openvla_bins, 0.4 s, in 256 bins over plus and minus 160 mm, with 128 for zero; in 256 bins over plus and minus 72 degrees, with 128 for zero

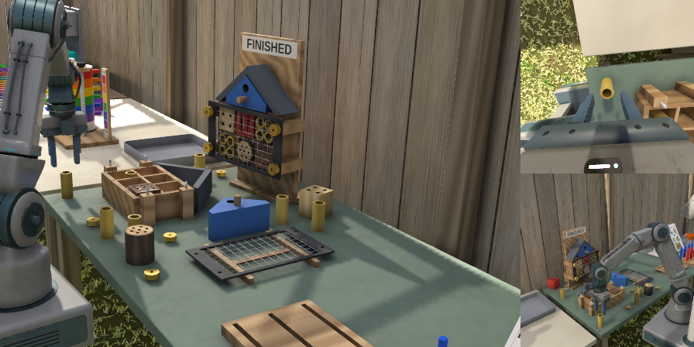R -499 -34 1713, -3 95 30, 85 -14 50, 48. Base. Camera 597, 3 -95 -30

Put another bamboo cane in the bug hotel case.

127 136 130 128 128 128 112 128 128 128
